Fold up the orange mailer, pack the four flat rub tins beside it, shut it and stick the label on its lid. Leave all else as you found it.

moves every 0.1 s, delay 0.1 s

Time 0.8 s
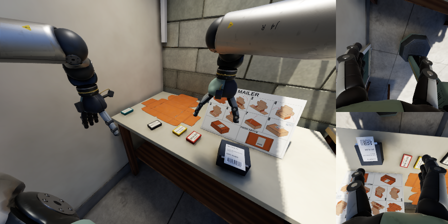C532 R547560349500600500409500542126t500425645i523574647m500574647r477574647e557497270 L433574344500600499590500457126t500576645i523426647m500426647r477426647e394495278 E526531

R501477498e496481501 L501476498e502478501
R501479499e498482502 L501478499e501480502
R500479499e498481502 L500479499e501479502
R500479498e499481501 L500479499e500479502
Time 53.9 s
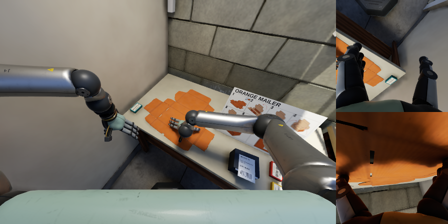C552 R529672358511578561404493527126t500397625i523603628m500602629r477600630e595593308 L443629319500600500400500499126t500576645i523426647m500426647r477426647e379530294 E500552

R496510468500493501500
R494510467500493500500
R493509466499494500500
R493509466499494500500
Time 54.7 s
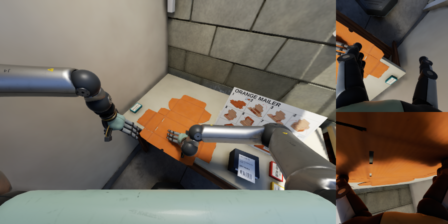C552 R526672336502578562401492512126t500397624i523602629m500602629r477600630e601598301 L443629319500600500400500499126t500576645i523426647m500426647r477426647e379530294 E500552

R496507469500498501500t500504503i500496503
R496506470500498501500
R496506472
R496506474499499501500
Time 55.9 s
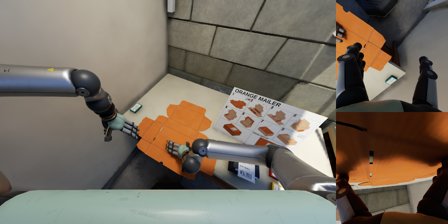C553 R525672320500579561401492510126t500398625i523602629m500602629r477600630e604612285 L443629319500600500400500499126t500576645i523426647m500426647r477426647e379530294 E500552

R502468504501501505500t500509508i500490506m500489507r500489507
R504463510500502508500t500511509i500489507m500488508r500488508
R504467512500502509500t500512509i500489507m500489507r500489507e503514452
R504471512500501509500t500513509i500490507m500490506r500490506e494517450
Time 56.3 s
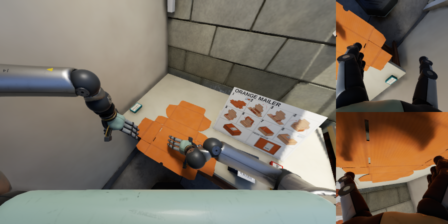C552 R525659322494580560402484512126t500407634i523590636m500590637r477589638e607621265 L443629319500600500400500499126t500576645i523426647m500426647r477426647e379530294 E500552

R502472512500501508500t500512508i500489507m500490506r500490506e473526439
R502475510500501507500t500511507i500489507m500489507r500489506e451530435
R503477509500502506500t500511505i500488505m500490505r500489504e433526441
R504479509501502506500t500511504i500488503m500489504r500490503
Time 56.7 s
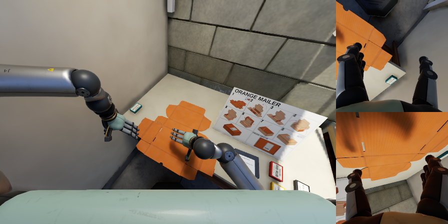C552 R526649327486580559405473513126t500420642i523578645m500578644r477577645e594632237 L442629319500600500400500499126t500576645i523426647m500426647r477426647e379530294 E500552

R504481509501502506500t500509502i500488501m500489502r500492501e415509467
R504486507500501504500i500495500m500494500r500494500e433503481
Rt500503500i500496500m500495500r500495500e476500495
Rt500502500i500498500m500496500r500496500
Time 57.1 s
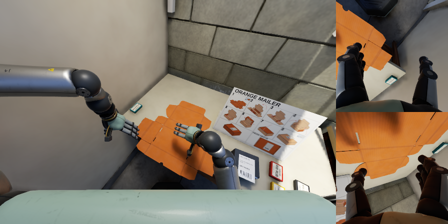C552 R528643330481579559407466516119t500430645i523565647m500567647r477566647e559637220 L443629319500600500400500499126t500576645i523426647m500426647r477426647e379530294 E500552

Rt500503500
Rt500503500m500498500
R500499499t500504500 B499500498
Rt500506502i500496501m500497501r500496501 B493501488
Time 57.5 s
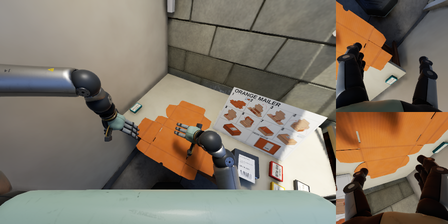C552 R528643330481579559407466515113t500433645i523563647m500563647r477563647e559637220 L443629319500600500400500499126t500576645i523426647m500426647r477426647e379530294 E500552

Rt500499499i500499500m500500499r500499500 B484503472
Rt500500499m500500499 B476506457
Rt500506500i500498500m500497500r500497500 B469507445
Rt500501499i500501499m500501500r500501499 B464508437
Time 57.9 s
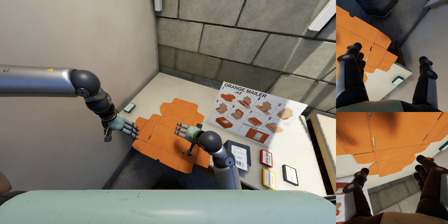C553 R528643329482579559407467516110t500435645i523562647m500562646r477562647e560637221 L443629318500600500400500499126t500576645i523426647m500426647r477426647e378530292 E500552

Ri500501500r500502500 B462509431
B463510432
Ri500501500 B466509438
Rt500499500 B470507446
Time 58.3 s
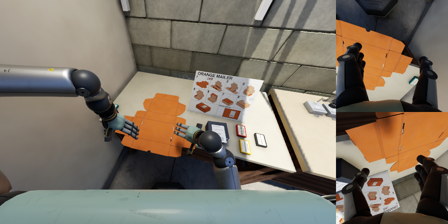C552 R528642330481578559407466515109t500436645i523563647m500563647r477563647e559637223 L442629319500600500400500499126t500576645i523426647m500426647r477426647e377530294 E500552

B476505456
B485503472
B494501488
hold
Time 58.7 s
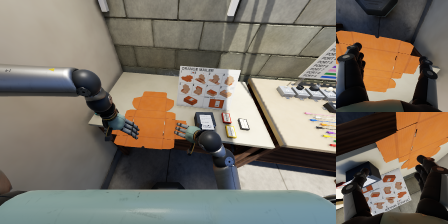C552 R528642331481578559407466515110t500435645i523563647m500563647r477563647e559637222 L443629320500600500400500499126t500576645i523426647m500426647r477426647e379530296 E500552

hold
hold
hold
hold
